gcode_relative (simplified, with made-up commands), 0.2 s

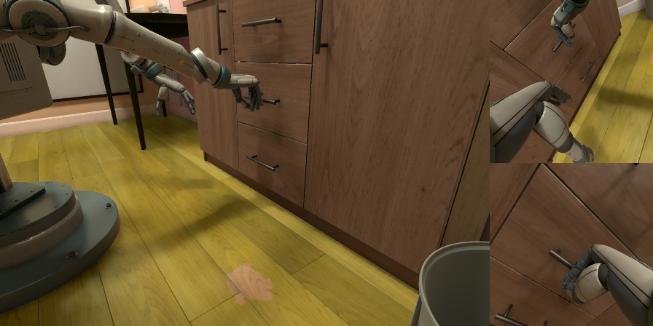R 688 261 368, 36 25 -90, 74 52 44, 0, tips 16 38 122, 20 46 118, 5 36 115, -11 45 116, -28 54 107. L 416 311 337, -1 0 -100, -98 -21 1, 93, tips 15 10 122, 21 -103 119, 4 -105 123, -13 -106 119, -28 -102 98. Camera 752 -607 533, -10 92 -38, 99 10 -3

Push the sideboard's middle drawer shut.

T1 G91 G1 X-1.4 Y-2.8 Z-1.5 A0.3 B0.0 C-0.3 S0.0
T1 M100 (thumb) -0.1 -3.1 1.8
T1 M100 (index) 0.7 -1.7 -0.1
T1 M100 (middle) -0.2 -3.2 -0.5
T1 M100 (ring) -0.2 1.1 0.1
T1 M100 (little) 0.0 1.1 0.0
T2 G91 G1 X0.4 Y-0.5 Z0.1
